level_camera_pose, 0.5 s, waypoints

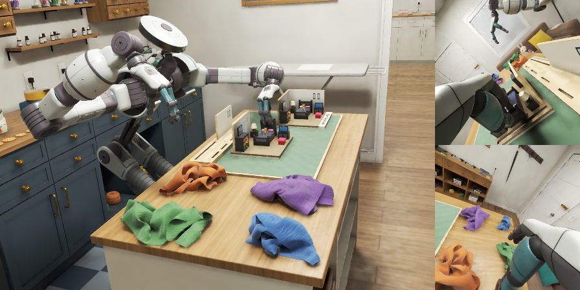R -212 369 1359, 1 100 0, 68 -1 -73, 119, tips 21 -14 152, 30 130 154, 6 130 155. L 189 572 1864, 5 94 -34, 38 30 88, 2, tips 21 -45 152, 33 -68 154, 9 -68 154. Base. Camera 670, -2 34 94, 100 7 0
R447592590501600500568499427119t500500500i500500500m500500500 L547643716505594466538530588002t500500500i500500500m500500500 B500500500

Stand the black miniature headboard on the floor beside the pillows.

R447593589501600500568499427119 L545643711511599493538502592000t503479492i499511496m499509496
